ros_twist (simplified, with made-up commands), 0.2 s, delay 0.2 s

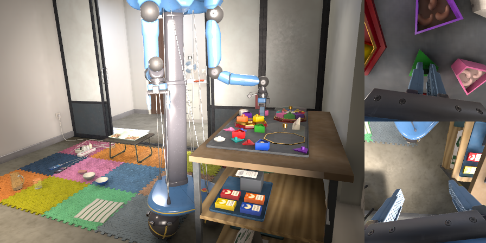R 383 -238 1005, 2 0 -100, 51 86 1, 94. L 293 503 846, 0 0 -100, -69 72 0, 13. Base. Camera 1707 -623 1268, -90 35 -25, 37 93 -5

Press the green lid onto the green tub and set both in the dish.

right_twist: {linear: {x: 0.000, y: 0.000, z: 0.000}, angular: {x: 0.00, y: 0.00, z: 0.00}}
right_gripper: {position: 0.094}
left_twist: {linear: {x: 0.003, y: -0.002, z: 0.118}, angular: {x: 0.00, y: 0.00, z: 0.00}}
left_gripper: {position: 0.000}
cmd_vel: {linear: {x: 0.000, y: 0.000}, angular: {z: 0.00}}
